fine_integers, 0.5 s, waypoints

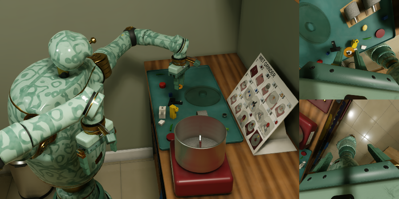R 311 -229 328, 1 0 -100, -29 -96 0, 110. L 363 456 183, -1 -1 -100, -29 -96 1, 31. Base. Camera 767 -914 1091, -31 76 -57, 94 34 -6
31143,-22859,32756,-31051,4641,-177,11000,36326,45557,18261,30996,-4630,-145,3138,0,0,0

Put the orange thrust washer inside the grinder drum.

31152,-22864,32757,-31040,4639,-171,11000,46029,29237,24647,29170,-11378,-89,2148,-2,1,3
